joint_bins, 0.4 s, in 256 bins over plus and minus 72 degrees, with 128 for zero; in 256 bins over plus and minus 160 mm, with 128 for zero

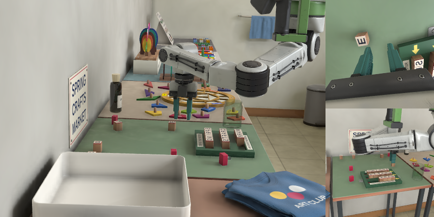R joints -61 77 87 110 -80 -97 -132, 734 34 63, -1 0 -100, -99 11 1, 35. Torso joints 326. Base. Camera 769 1767 508, 2 -97 -24, -100 -3 3

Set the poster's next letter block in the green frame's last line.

139 128 127 118 130 129 130 94 128 128 128 128
